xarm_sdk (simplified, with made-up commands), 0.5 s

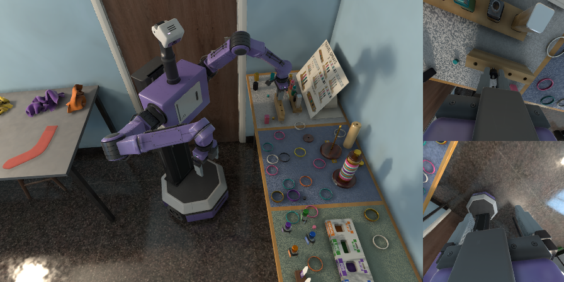R 451 -269 313, 0 0 -100, 0 -100 0, 94. L 415 473 99, 1 0 -100, 72 -70 0, 18. Base. Camera 925 -753 1263, -43 48 -77, 80 59 -9
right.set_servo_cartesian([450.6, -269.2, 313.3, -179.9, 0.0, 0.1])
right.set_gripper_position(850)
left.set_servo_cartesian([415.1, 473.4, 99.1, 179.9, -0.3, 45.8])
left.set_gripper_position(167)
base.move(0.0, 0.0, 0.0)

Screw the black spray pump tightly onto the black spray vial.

right.set_servo_cartesian([450.2, -269.7, 313.4, -179.9, 0.0, 0.0])
left.set_servo_cartesian([428.2, 490.9, 179.4, 180.0, 0.0, 111.6])
left.set_gripper_position(0)
base.move(-0.1, 0.0, 0.0)
